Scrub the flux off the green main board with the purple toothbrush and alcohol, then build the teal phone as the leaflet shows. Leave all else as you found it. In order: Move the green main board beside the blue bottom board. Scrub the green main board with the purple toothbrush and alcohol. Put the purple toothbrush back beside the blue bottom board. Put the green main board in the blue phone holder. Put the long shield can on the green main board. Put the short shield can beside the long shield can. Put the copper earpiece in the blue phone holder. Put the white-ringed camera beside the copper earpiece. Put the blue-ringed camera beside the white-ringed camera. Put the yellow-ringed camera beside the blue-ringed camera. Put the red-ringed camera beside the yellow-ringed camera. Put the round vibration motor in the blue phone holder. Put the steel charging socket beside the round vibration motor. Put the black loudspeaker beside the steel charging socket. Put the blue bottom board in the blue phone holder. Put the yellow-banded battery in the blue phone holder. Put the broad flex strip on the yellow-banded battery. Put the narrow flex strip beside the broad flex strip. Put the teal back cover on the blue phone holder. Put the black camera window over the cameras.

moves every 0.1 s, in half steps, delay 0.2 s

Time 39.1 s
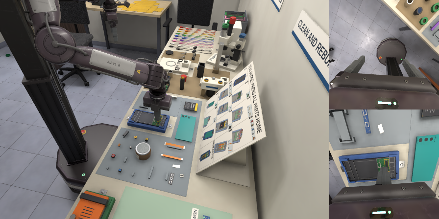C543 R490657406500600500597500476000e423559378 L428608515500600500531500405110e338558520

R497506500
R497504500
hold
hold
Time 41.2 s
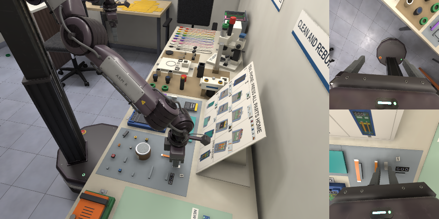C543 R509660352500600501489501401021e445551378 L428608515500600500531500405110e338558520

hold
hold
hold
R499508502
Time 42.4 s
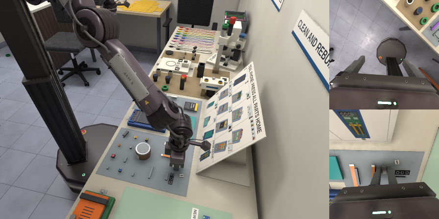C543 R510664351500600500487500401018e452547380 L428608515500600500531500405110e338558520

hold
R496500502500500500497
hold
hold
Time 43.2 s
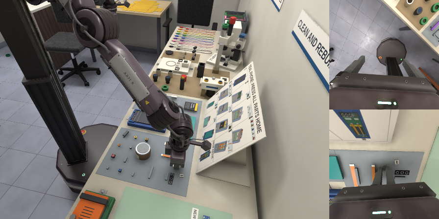C543 R510663351500600500489500401011e449549380 L428608515500600500531500405110e338558520

R468484597500434500500
R470488598500432500500
R470490598502430501500
R471488596502430501500
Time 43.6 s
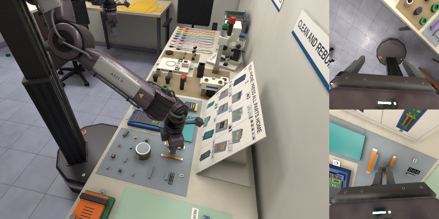C543 R505658367500600499527499404011e433557378 L428608515500600500531500405110e338558520

R471488596500432500500
R470488595500434500500
R471488594500434500500
R474492586500438500500
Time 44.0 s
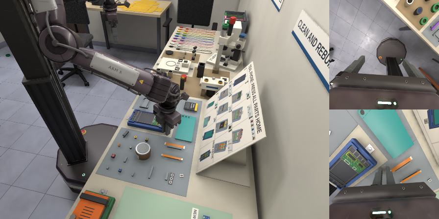C543 R499656388500600499572500430011e426558378 L428608515500600500531500405110e338558520

R480502568502452501500
R487512546502468501500
R492512524501484498500
R495504506501494498500
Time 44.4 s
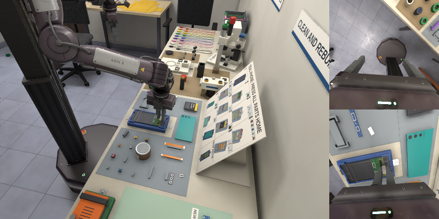C543 R494655407500600499595500468010e426559378 L428608515500600500531500405110e338558520

hold
hold
hold
hold
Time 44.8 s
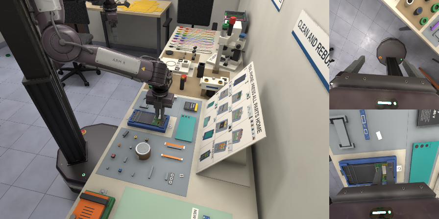C543 R493657410500600500597500476010e426559378 L428608515500600500531500405110e338558520

R500500503
R500504503
R499504502
R499504502
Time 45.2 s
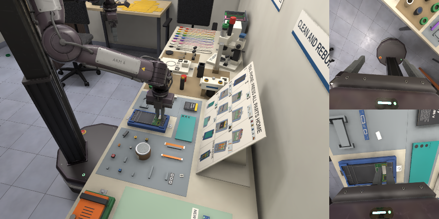C543 R493657410500600500597500476010e427559379 L428608515500600500531500405110e338558520

hold
hold
R497498500500500500505
hold
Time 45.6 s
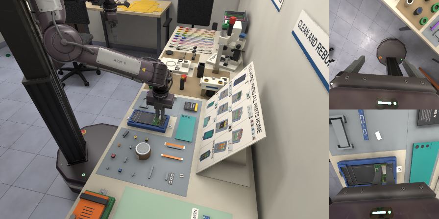C543 R493658410500600500597500476010e427559379 L428608515500600500531500405110e338558520

hold
hold
hold
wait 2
R499492502
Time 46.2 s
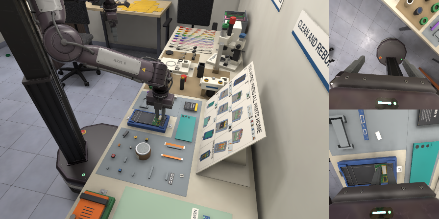C543 R493658410500600500597500476015e427559379 L428608515500600500531500405110e338558520

R499486502
R498490499
hold
hold
R497500500500500500485
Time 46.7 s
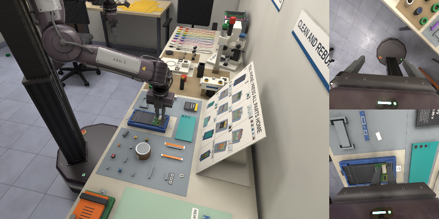C543 R493656410500600500597500476015e427559378 L428608515500600500531500405110e338558520

hold
R499498502
hold
hold
hold
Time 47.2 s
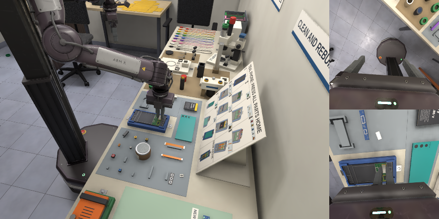C543 R493656410500600500597500476001e427559378 L428608515500600500531500405110e338558520

hold
R497502500
R497506500
R497510500
R499510502
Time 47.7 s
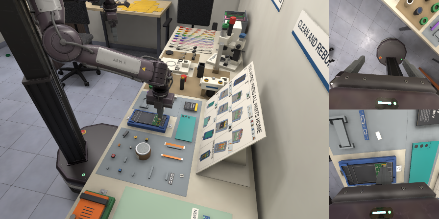C543 R493657410500600500597500476000e427559379 L428608515500600500531500405110e338558520

R497512500
R497514500
hold
hold
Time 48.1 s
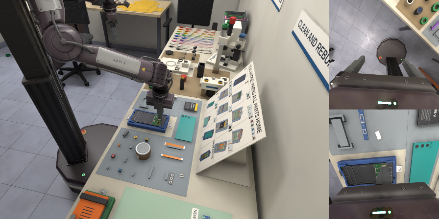C543 R493658409500600500597500476000e428559379 L428608515500600500531500405110e338558520

R498494506
R499480514500496500521
R505482542500484500500
R509494570500474500500
R508504585500472500500
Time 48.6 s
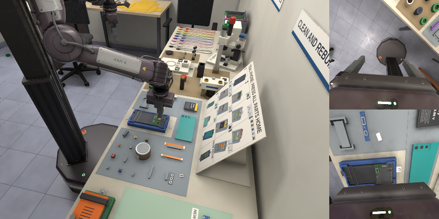C543 R493656411500600500597500477000e427559379 L429608515500600500531500405110e338559520

R509510583498472499500
R510520563500478497500
R505524539501486498500
R501516518500492500500
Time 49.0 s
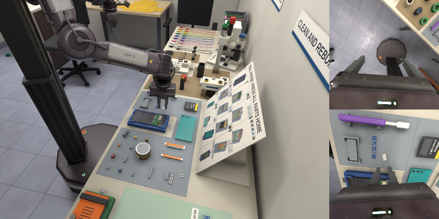C543 R496657427500600500600500497021e434560387 L428608515500600500531500405110e338558520

hold
hold
hold
R497510500
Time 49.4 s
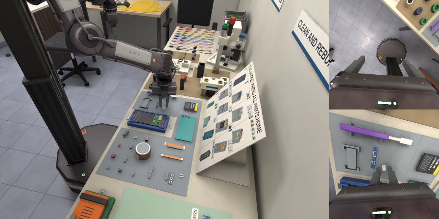C543 R497660433500600499600500505021e437560391 L428608515500600500531500405110e338558521

R497520500502502501497
R497516500
R498508499
hold
